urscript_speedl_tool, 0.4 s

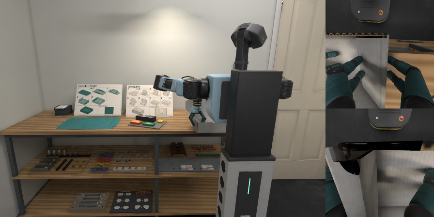R 466 518 1415, 0 100 0, -100 0 -7, 112, tips 19 -95 113, 19 94 113, -19 95 112, -19 -94 113. L 249 464 1400, 1 100 0, -100 1 -7, 49, tips 18 22 131, 19 -43 131, -19 -43 131, -19 23 131. Base. Camera 514, 0 25 97, 100 -1 0

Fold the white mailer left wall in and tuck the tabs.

speedl(in_tool([0.000, 0.000, 0.000, 0.00, 0.00, 0.00]), a=5) # right
rq_move(0) # right
set_thumb([0.000, 0.000, 0.000]) # right
set_index([0.000, 0.000, 0.000]) # right
set_middle([0.000, 0.000, 0.000]) # right
set_ring([0.000, 0.000, 0.000]) # right
speedl(in_tool([-0.001, 0.015, 0.010, 0.00, 0.00, 0.00]), a=5) # left
rq_move(161) # left
set_thumb([0.000, -0.015, 0.000]) # left
set_index([0.000, -0.003, -0.001]) # left
set_middle([0.000, -0.004, 0.000]) # left
set_ring([0.000, -0.014, 0.000]) # left
set_base([0.000, 0.000, 0.000])
